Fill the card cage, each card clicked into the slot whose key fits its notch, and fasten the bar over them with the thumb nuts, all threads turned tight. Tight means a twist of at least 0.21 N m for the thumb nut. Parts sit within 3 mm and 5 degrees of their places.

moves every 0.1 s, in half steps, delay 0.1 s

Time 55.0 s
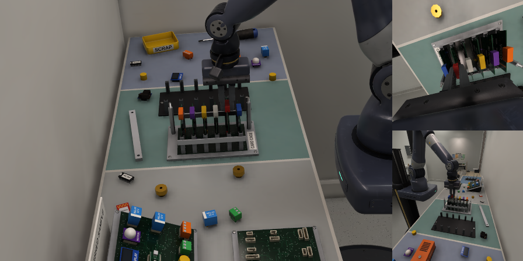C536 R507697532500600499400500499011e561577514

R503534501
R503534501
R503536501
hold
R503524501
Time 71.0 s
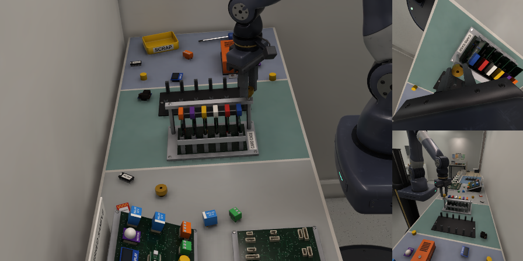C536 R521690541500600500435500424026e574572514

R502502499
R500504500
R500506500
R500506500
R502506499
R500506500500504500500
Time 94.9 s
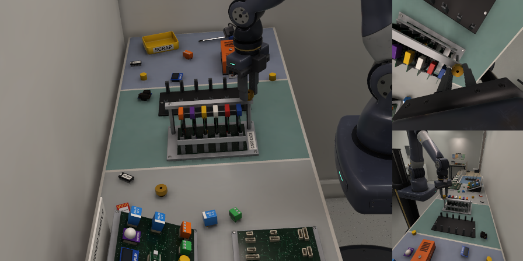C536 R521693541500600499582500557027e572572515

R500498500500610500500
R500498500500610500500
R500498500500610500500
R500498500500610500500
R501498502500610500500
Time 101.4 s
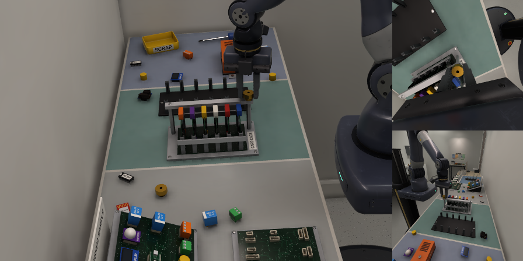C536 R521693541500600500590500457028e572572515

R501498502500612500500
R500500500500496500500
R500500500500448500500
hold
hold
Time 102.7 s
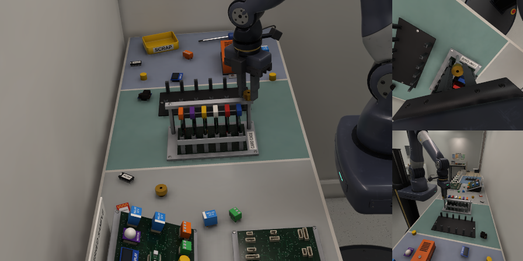C536 R521693541500600500574500433027e572572515

R501500502500526500500
R503500501500524500500
R503500501500518500500
hold
hold
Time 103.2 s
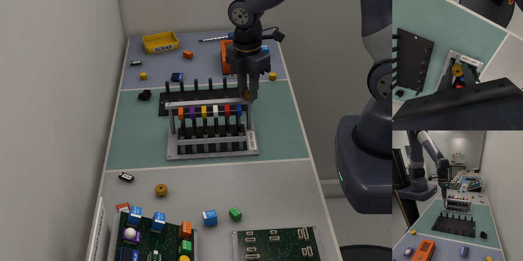C536 R521693541500600499562499422027e572572515

R503500501500504500510
hold
hold
R500500500
hold
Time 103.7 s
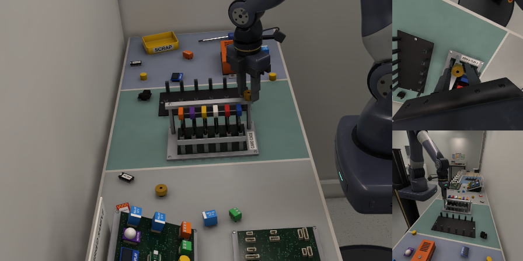C536 R521693541500600499561499421037e572573515

R500486500
R499470498
R481462479500488500500
R453460452500472500506
R436470435500448500500
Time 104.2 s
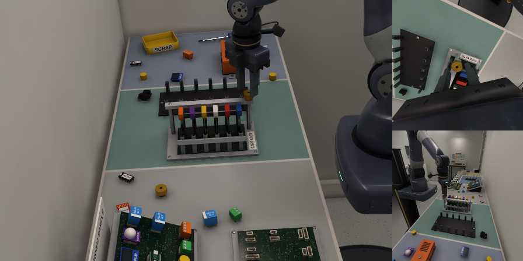C536 R518687538500600500566500425037e574571512

R433486432500424500500
R435498433500412500500
R435500433500408500500
R436500435498408501500
R438500434498408501500
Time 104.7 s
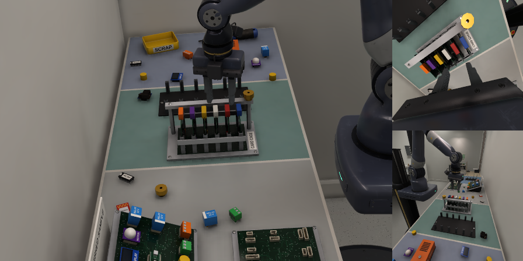C536 R500684519501600501600500490043e564574507

R438500434498408501500
R439500436498408501500
R436500435498406501500
R439500436500408500500
R435500433500412500500
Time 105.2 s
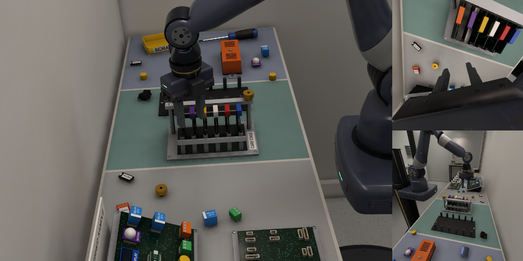C536 R482684501501600500571500571043e552580500

R429504427498414501500
R439532436498438501500
R456570453498468501500
R475584473500488500500
R492578490
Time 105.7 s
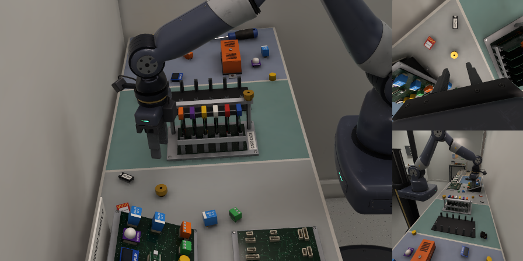C536 R467695484501600500522500598043e536593493

R500558500499500503500
R503540503
R503524503
R503516501
R503510501
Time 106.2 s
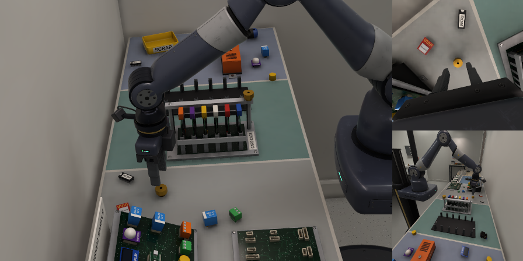C536 R466707484501600500521500598043e532597493

hold
R501500502
hold
hold
R503498501
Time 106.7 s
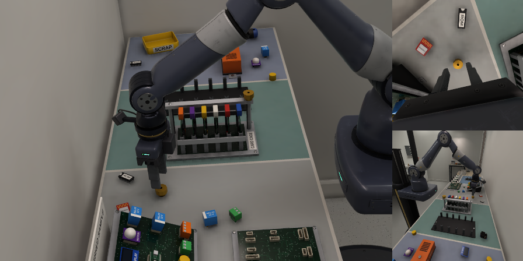C536 R466709484501600500521500598043e531597493

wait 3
R503498501
hold
hold
R503504501500490500500
R504510500500476500500
R505518502500464500500
R503524503500458500500
R503528501500472500500
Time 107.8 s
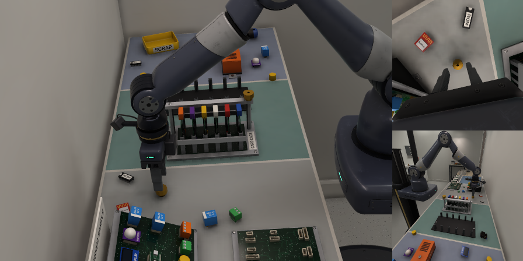C536 R466712484501600500501500600043e530599493

R503528501
R503522501
R503514501500500500460
R501504502501500502460
R501500502501500502463
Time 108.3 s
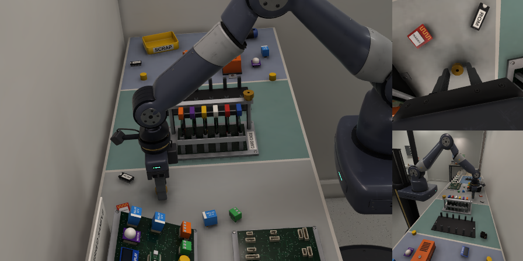C536 R466718484501600500492500600033e528602492

R503498501
R502494499
R502480499
R503456501
R503420501
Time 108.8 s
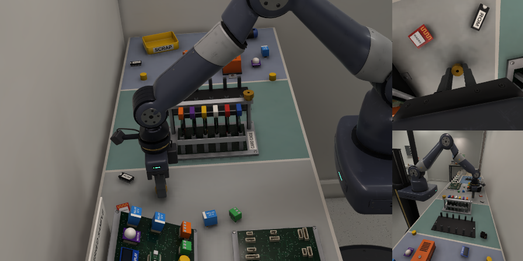C536 R466715484500600500492500600027e530599492

R503392503499492498500
R502386510499462498500
R502396521500432500500
R505424541500414500500
R507450562500404500500
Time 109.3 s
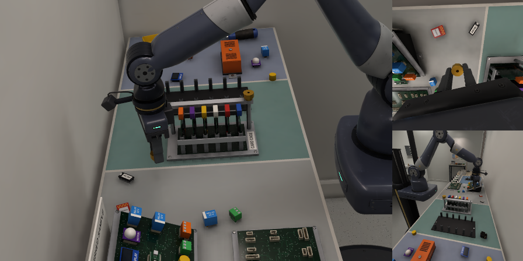C536 R467688487500600500458500591027e541588496

R508476576500404500500
R508492581500402500500
R508498581502404499500
R509500583503402501500
R510500582500402500500
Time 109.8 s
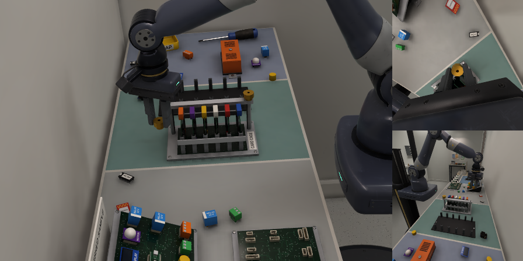C536 R468684508500600500402500521027e543586505

R510498580500404500500
R508498583500402500500
R508500583500402500500
R509504578500412500500
R509508572500426500500
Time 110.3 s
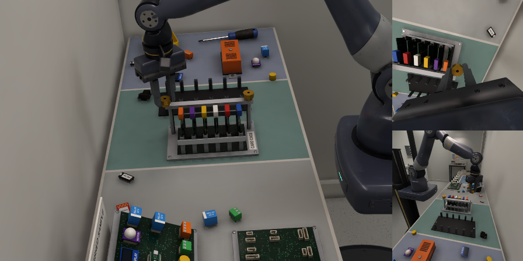C536 R470684530500600499423500436027e543587515

R506514554500450500500
R505522535501472502500
R504520516503488501500
R502516506502494499500
R502510499500498500500
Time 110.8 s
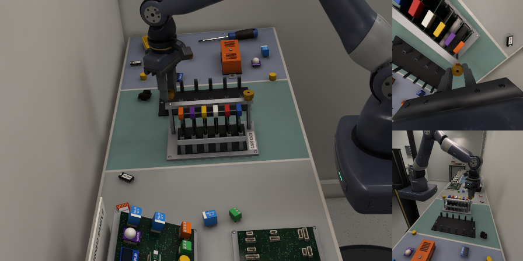C536 R471689541500600500449500414027e541590519

R502506499
hold
hold
hold
R502500499
R502502499
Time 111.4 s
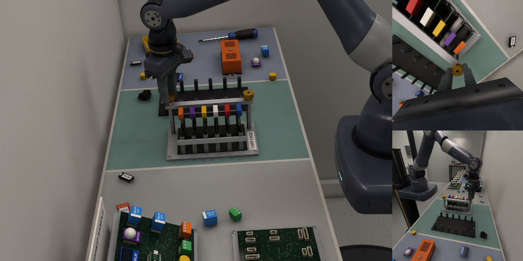C536 R471691541500600500449500414027e541590519

R503504501
R503506501
R503506501
R503504501500504500500
R503504501500526500500
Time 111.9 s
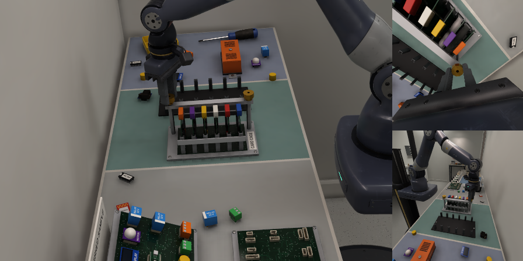C536 R471692541500600500449500414027e541591519

R503504501500554500500
R503504501500582500500
R503504501500602500500
R503504501500610500500
R503504501500612500500
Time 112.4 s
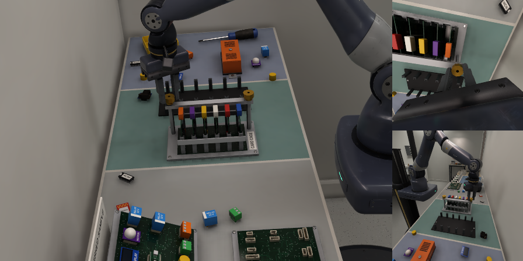C536 R471692541500600500403500474027e541591520

R503504501500612500500
R504504500500612500500
R504504500500614500500
R504504500500612500500
R504504500500610500500
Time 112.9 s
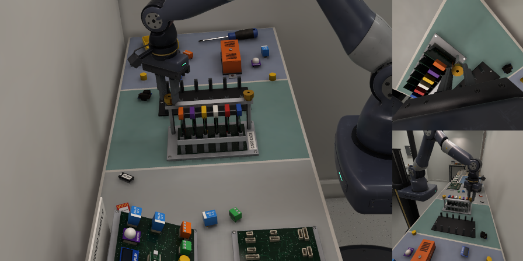C536 R471692541500600499430501571027e541590520

R504504500500612500500
R503504501500612500500
R502504499500610500500
R502504499500610500500
R502504499500610500500
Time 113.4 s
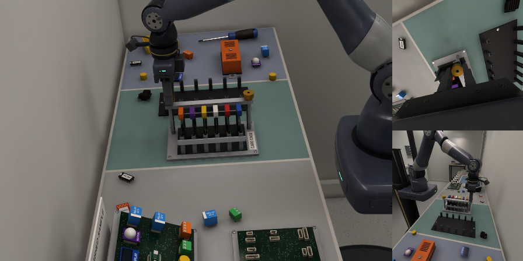C536 R471692540500600499526501597027e541590519

R502504499500612500500
R502504499500612500500
R502504499500612500500
R502504499500612500500
R500504500500612500500
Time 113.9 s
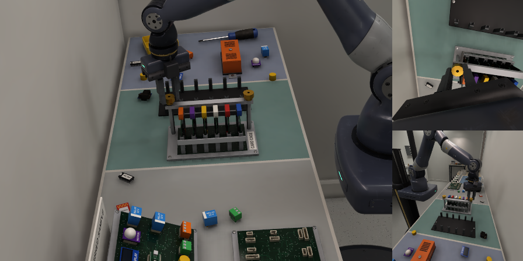C536 R471692540500600500596500526027e541590519

R501504502499614498500
R501502502500610500500
R501502502500610500500
R501502502500610500500
R501502502500612500500
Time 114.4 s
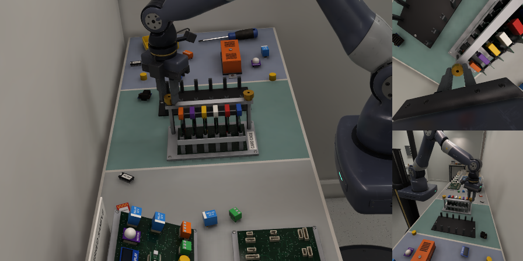C536 R471692540500600499571500429027e541591519

R501502502500612500500
R501502502500608500500
R501502502500582500500
R501502502500554500500
R503498501500526500500
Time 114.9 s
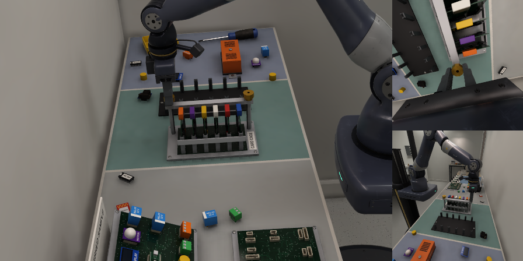C536 R471692541500600500496500400027e540591519

R503492501500508500500
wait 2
R503494501
R503498501500500500510
R503498501500500500508
hold
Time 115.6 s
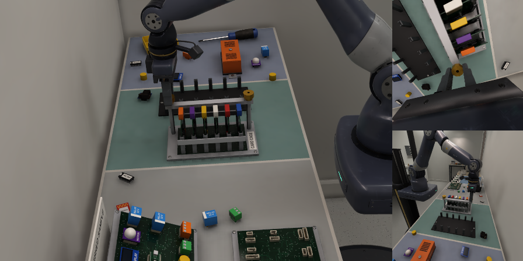C536 R471692541500600500493500400034e541590519

hold
R502500499500494500500
R502500499500454500500
R502500499500412500500
R502498499500394500500
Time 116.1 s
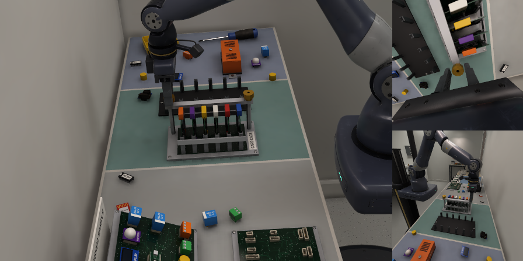C536 R471692541500600500517500402035e541591519

R503498501500392500500
R503498501500392500500
R502500499500392500500
R502500499500390500500
R502498499500390500500
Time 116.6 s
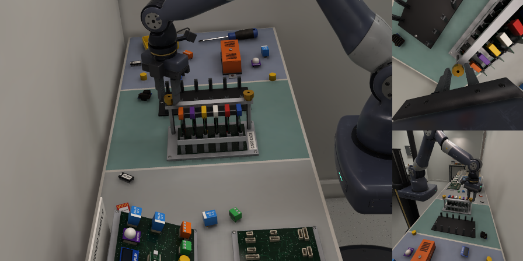C536 R471692541500600500593500464035e541591519

R503498501500390500500
R503498501500390500500
R501500502500390500500
R500498500500392500500
R502498499500392500500
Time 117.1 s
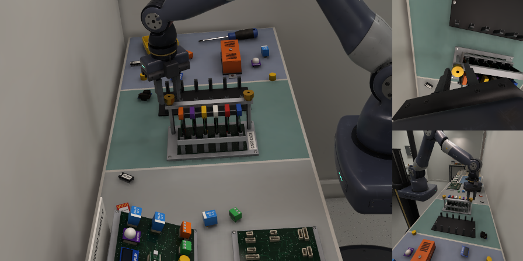C536 R471692541500600500578500563035e540591519

R502498499500388500500
R502500499500390500500
R503500501500390500500
R503498501500392500500
R502498499500392500500
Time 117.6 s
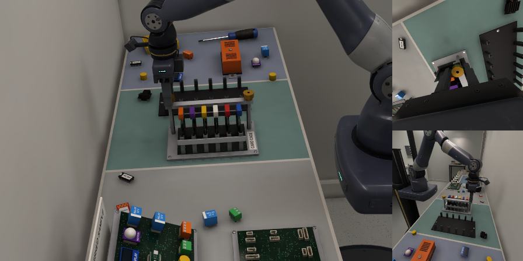C536 R471692541500600500485500599035e541591520

R502498499500388500500
R502498499500388500500
R503498501500392500500
R503500501500390500500
R503500501500390500500
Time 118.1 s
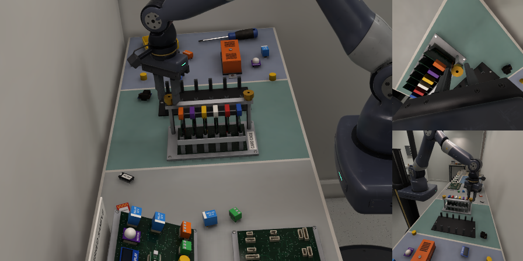C536 R471692541500600499407501537035e540591520

R502498499500394500500
R502498499500420500500
R504498499500448500500
R504500500500476500500
R503500501501492502500
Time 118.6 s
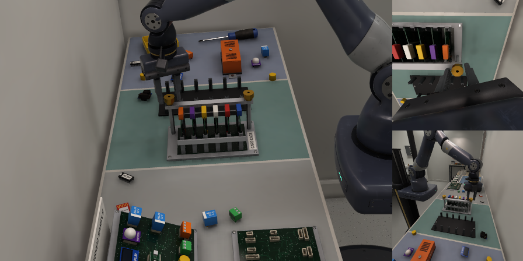C536 R471692541501600500407501464035e541591519

hold
R502498499500500500490
hold
hold
hold
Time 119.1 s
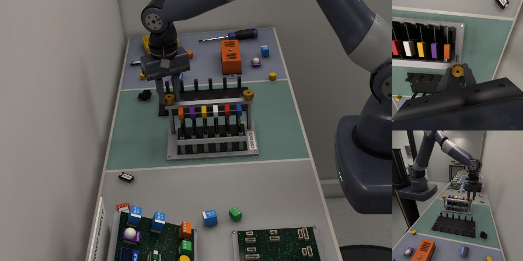C536 R471692541500600500407500463027e541590519

R503498501500508500500
R503498501500546500500
R503498501500588500500
R503498501500606500500
R503498501500610500500
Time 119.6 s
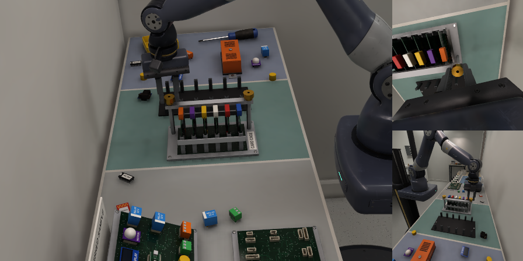C536 R471692541500600500400500507027e541591519

R503498501500610500500
R503498501500610500500
R503498501500610500500
R503498501500608500500
R503498501500610500500
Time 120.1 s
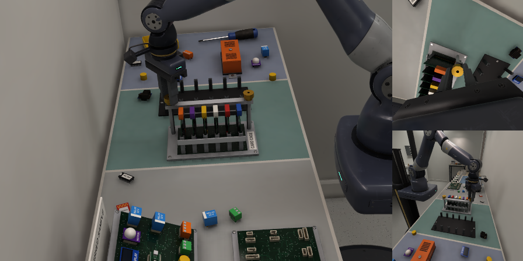C536 R471692541500600499456501590027e541591519

R503498501500610500500
R503498501500612500500
R503498501500610500500
R503498501500608500500
R503498501500610500500
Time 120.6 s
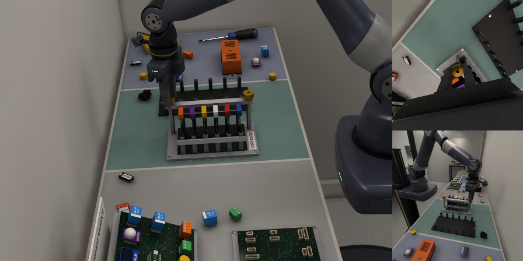C536 R471692540500600499555500583027e541590520

R503498501500610500500
R503498501500612500500
R503498501500612500500
R503496501500612500500
R503496501500610500500
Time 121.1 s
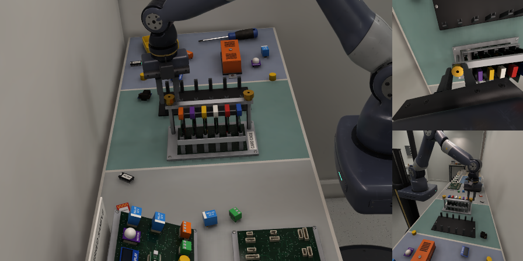C536 R471693540500600499600500494027e541590519

R503496501500610500500
R503496501500610500500
R503496501500610500500
R503496501500608500500
R503496501500604500500
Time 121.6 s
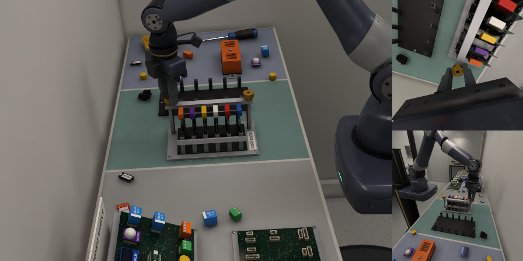C536 R471693540500600500544500410027e541590519

R503496501500580500500
R503496501500550500500
R503496501500526500500
hold
hold
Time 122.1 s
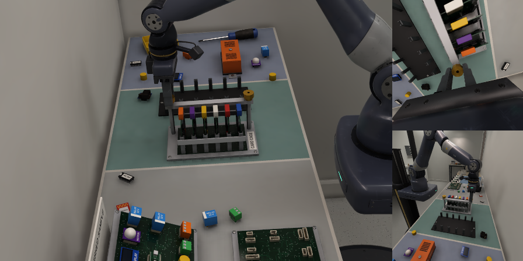C536 R471693541500600500492500400027e541590519

R503496501500498500507
hold
hold
hold
R502500499500492500500
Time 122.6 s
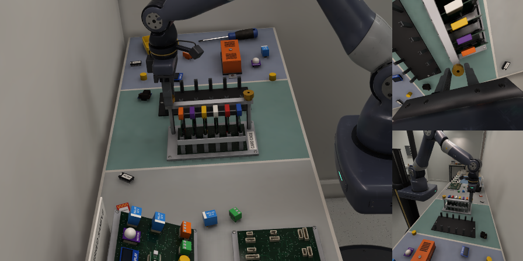C536 R471692541500600500493500400034e541590519

R502500499500454500500
R502498499500412500500
R502498499500394500500
R502498499500390500500
R502500499500390500500
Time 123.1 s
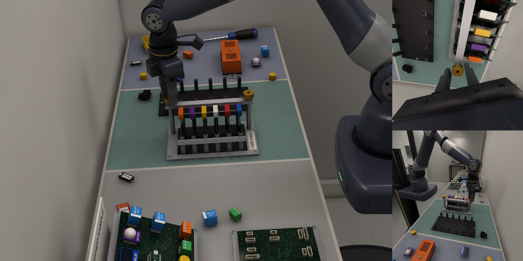C536 R471692541500600500564500423034e541590519

R503498501500392500500
R503498501500390500500
R502498499500390500500
R502500499500390500500
R502500499500390500500
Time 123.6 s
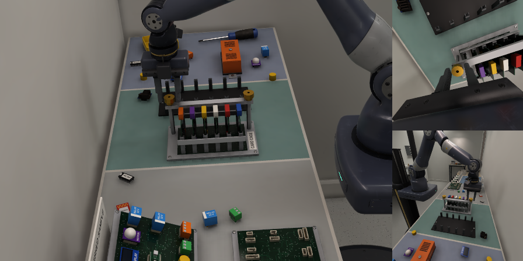C536 R471692540500600500599500516034e541590519

R503498501500390500500
R503498501500390500500
R501498502500390500500
R500498500500390500500
R502498499500388500500
